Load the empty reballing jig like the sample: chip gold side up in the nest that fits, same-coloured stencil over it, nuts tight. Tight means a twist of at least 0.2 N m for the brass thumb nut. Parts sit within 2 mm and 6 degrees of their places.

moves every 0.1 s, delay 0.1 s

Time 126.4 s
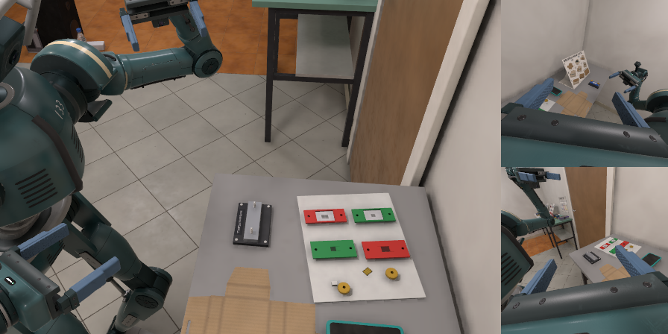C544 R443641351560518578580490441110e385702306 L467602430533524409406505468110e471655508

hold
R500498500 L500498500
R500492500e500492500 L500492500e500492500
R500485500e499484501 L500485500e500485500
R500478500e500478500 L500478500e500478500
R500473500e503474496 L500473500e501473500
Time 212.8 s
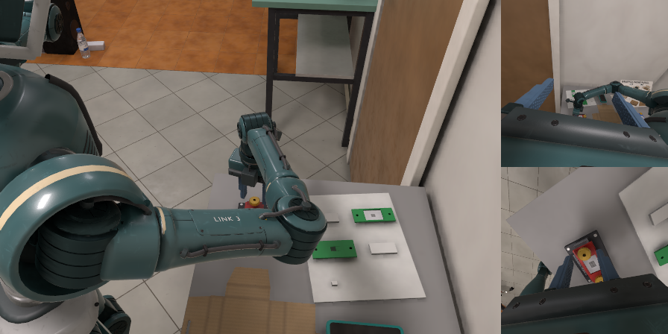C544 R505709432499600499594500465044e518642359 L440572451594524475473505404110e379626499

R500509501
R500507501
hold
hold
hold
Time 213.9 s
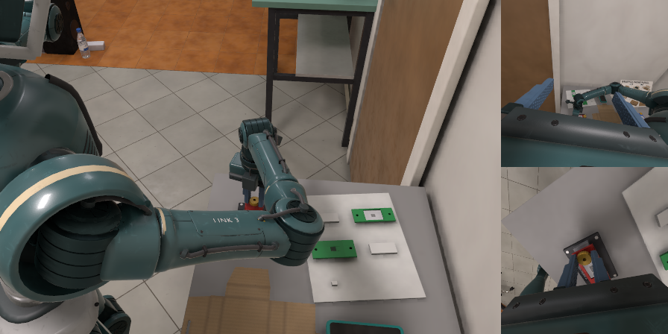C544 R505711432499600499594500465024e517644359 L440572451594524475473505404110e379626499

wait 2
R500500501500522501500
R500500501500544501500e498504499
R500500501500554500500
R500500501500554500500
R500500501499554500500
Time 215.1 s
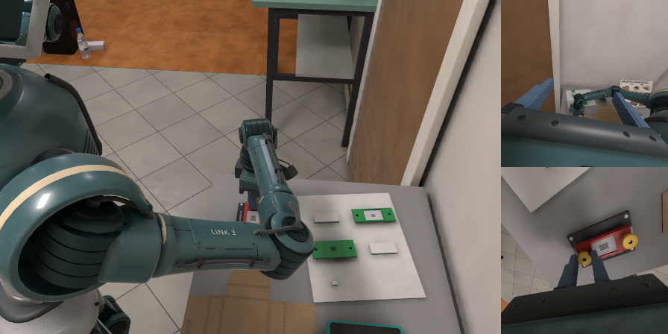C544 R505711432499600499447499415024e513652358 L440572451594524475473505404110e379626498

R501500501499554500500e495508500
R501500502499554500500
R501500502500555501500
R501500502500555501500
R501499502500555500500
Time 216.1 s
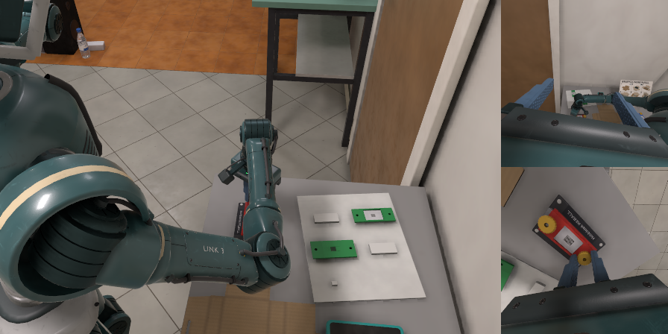C544 R505712432498600499434500575024e504663358 L440572451594524475473506404110e379626499

R502499502500555500500
R502499502500555500500
R502499502500555499500
R503499502499555499500e487509504
R503499502500555500500
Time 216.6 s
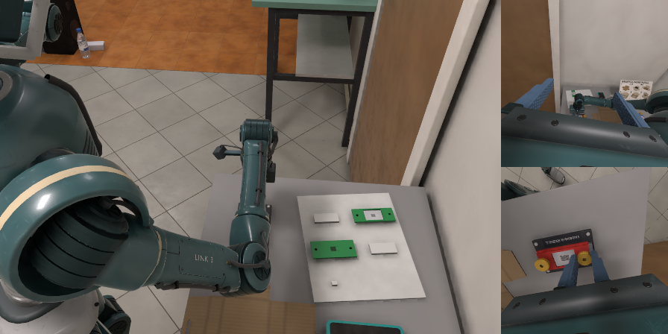C544 R505712432499600499526501597024e497670359 L440572451594524475473506404110e379626499

R503499502500555500500
R503499502500555500500
R503499502500551499500
R503499502500533499500
hold
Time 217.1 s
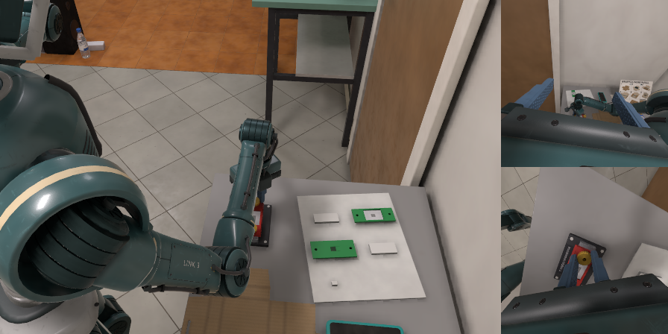C544 R504712432498600499590502543024e488675362 L440572451594524475473506404110e379626499

hold
hold
R503499502501500500515
R503499502501500500509
hold
hold
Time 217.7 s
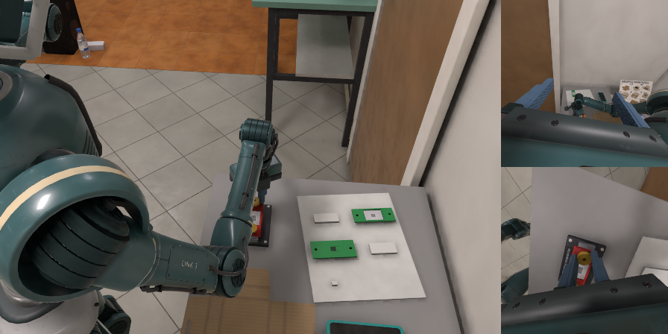C544 R504712432498600499591502541024e488675362 L440572451594524475473506404110e379626499

hold
hold
hold
hold
R500500500500488499500
R500500500500466499500e515492495
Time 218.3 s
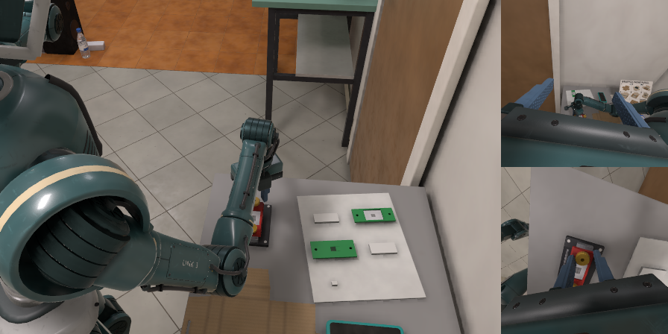C544 R505712432499600500588501547033e488675362 L440572451594524475473505404110e379626499

R500500500500450500500
R500500500500444500500
R499500500501443500500
R499500500501444500500
R500500499500444500500
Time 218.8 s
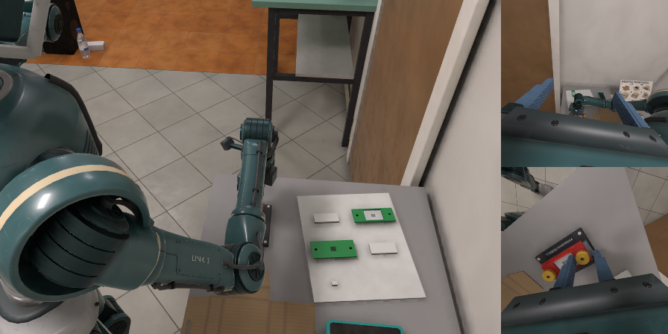C544 R505712432499600500522501598033e498669359 L440572451594524475473505404110e379626498

R500500500500444500500e518486497
R500500500501443500500
R500500500501444500500
R499500500501444500500
R499500500500444500500
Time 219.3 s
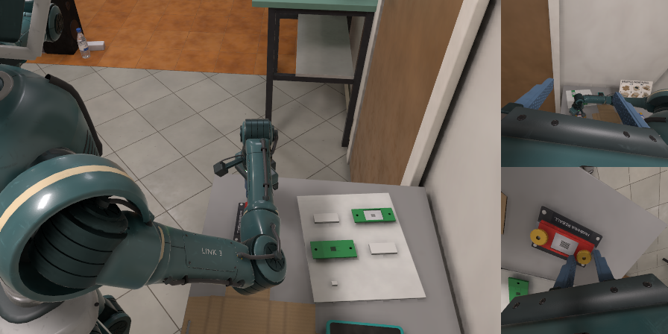C544 R505712432499600500429500571033e506662357 L440572451594524475473505404110e379626499

R499500500500443500500
R500500500500443500500
R500500500501443500500
R500500500501444500500
R500500500501444500500
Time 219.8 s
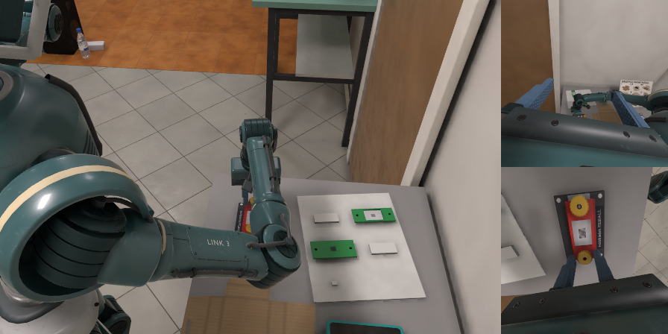C544 R505712432499600500403499476033e511656358 L440572451594524475473505404110e379626499

R500500500501444500500e509486501
R500500499500444500500
R500500500501444500500
R499500500501443500500
R500500500501443500500
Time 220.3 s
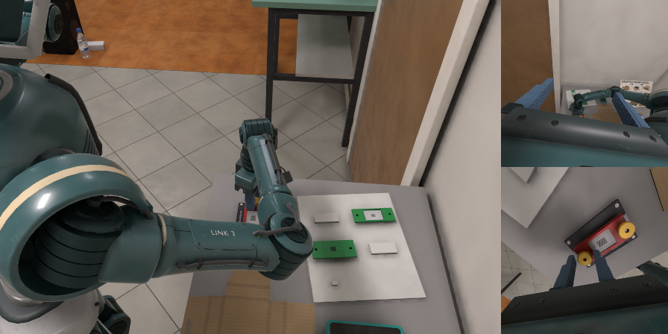C544 R505712432499600500468499405033e514650358 L440572451594524475473505404110e379626498

R500500500501444500500
R500500500501444500500
R500500500501443500500
R500500499501443500500
R500500499501444500500
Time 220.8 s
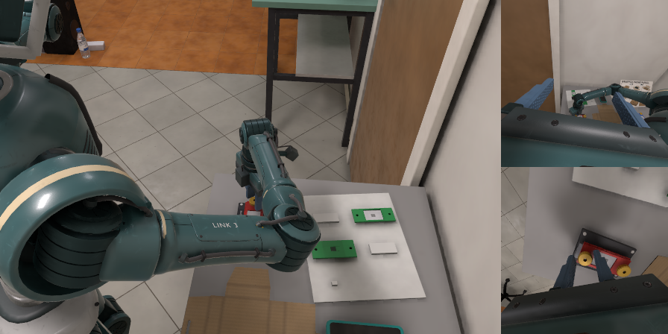C544 R505712432499600499572501430033e517645359 L440572451594524475473505404110e379626499

R499500500501444500500
R500500500501456500500e504490502
R500500501500477500500
R500500500
hold
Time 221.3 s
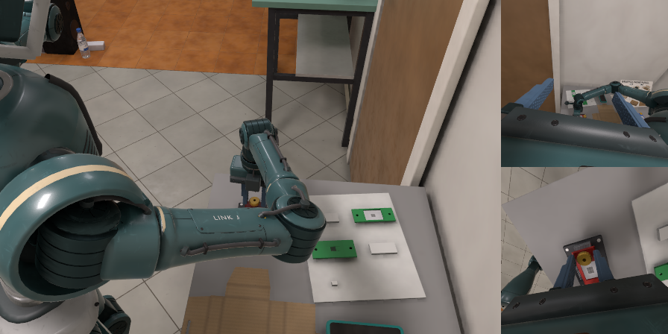C544 R505712432499600499599501484033e518642360 L440572451594524475473505404110e379626498

R500500500500501500478
R500500500
hold
hold
hold
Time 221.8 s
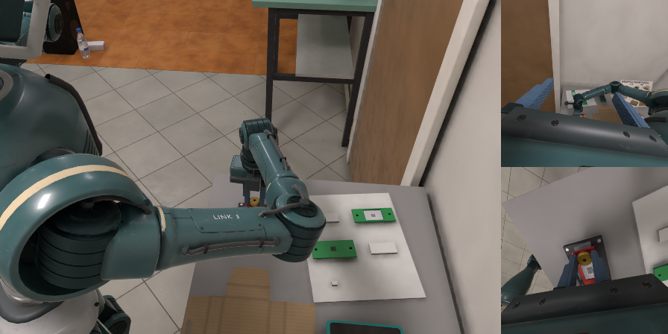C544 R505712432499600499599501483024e518642360 L440572451594524475473505404110e379626498

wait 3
R500500500500522500500
R500500500500544500500
R500500500499554500500
R500500500499555500500
R500500500499555500500
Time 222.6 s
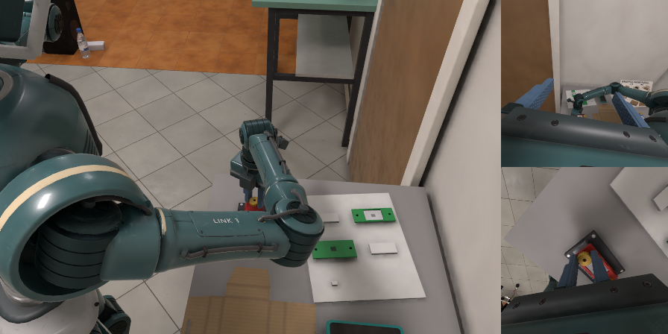C544 R505712432499600499572501431024e517645359 L440572451594524475473505404110e379626498

R500500500499555500500
R500499501499555500500
R500499501499555500500
R500499501499556500500e496507500
R500499501499556500500
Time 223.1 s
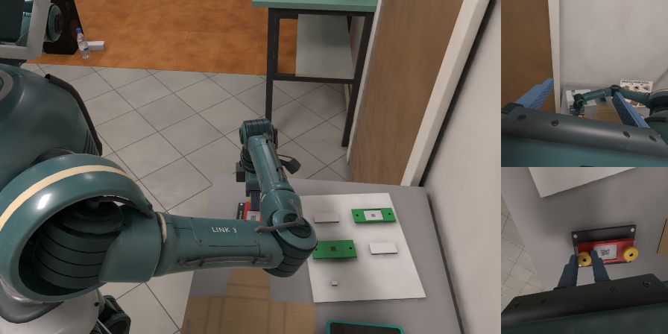C544 R505712432499600499482499402024e514651358 L441572451594524475473505404110e379626498

R500499501499555500500
R500499502500555501500
R500499502500555501500
R500499502500555500500
R501499502499555500500
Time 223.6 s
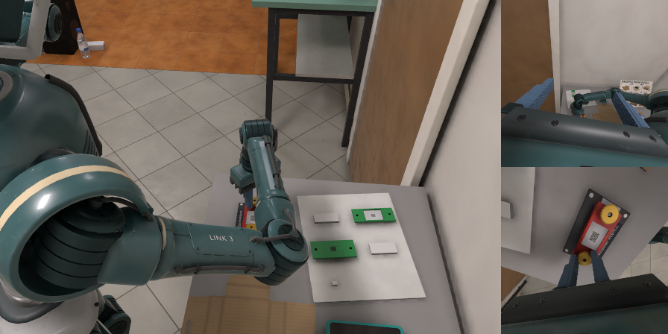C544 R505712432499600499408499462024e511656357 L440572451594524475473506404110e379626499

R501499502500555500500
R501499502500555500500e492509500
R501499502500555500500
R502499502500556500500
R502499502500556500500
